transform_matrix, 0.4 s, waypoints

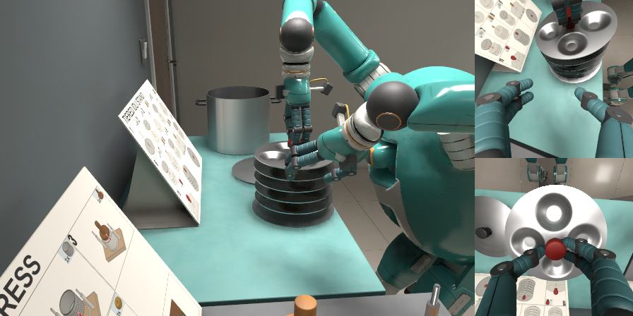R 393 66 1054, -2 -1 -100, -8 100 -1, 24, tips 0 -20 144, 12 21 146, -12 21 146. L 404 239 1044, 30 -64 -71, -95 -10 -30, 64, tips 0 41 145, 12 -40 147, -12 -40 147. Base. Camera 618 931 1356, -10 -93 -36, -99 11 -2
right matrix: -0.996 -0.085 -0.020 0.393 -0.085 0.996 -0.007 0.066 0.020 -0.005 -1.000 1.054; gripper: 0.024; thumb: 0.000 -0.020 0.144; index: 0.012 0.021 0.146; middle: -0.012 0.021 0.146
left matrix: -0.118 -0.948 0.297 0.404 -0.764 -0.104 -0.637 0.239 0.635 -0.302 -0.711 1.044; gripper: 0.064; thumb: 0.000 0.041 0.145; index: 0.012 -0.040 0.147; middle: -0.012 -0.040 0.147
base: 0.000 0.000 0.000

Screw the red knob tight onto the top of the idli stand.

right matrix: -0.970 -0.242 -0.021 0.393 -0.242 0.970 -0.010 0.065 0.023 -0.005 -1.000 1.053; gripper: 0.026; thumb: 0.000 -0.022 0.144; index: 0.012 0.022 0.146; middle: -0.012 0.023 0.146
left matrix: -0.119 -0.947 0.297 0.404 -0.764 -0.104 -0.637 0.238 0.635 -0.302 -0.711 1.044; thumb: 0.000 0.042 0.145; index: 0.012 -0.040 0.146
